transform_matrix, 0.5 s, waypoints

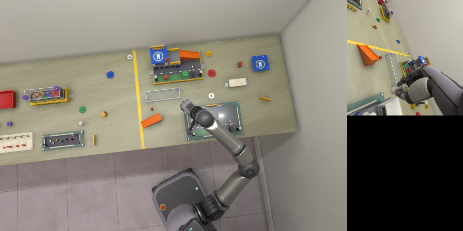R 550 -268 176, 3 -1 -100, 97 22 2, 5, tips 13 27 104, 20 45 105, 5 45 105, -8 36 47. Base. Camera 386 -119 1319, 15 -7 -99, -46 -89 0
matrix: -0.221 0.975 0.026 0.550 0.975 0.221 -0.011 -0.268 -0.016 0.023 -1.000 0.176; gripper: 0.005; thumb: 0.013 0.027 0.104; index: 0.020 0.045 0.105; middle: 0.005 0.045 0.105; ring: -0.008 0.036 0.047
base: 0.000 0.000 0.000

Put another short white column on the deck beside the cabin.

matrix: -0.047 0.999 0.025 0.535 0.999 0.047 -0.025 -0.368 -0.026 0.023 -0.999 0.147; gripper: 0.000; thumb: 0.013 0.035 0.102; index: 0.019 0.042 0.104; middle: 0.005 0.041 0.103
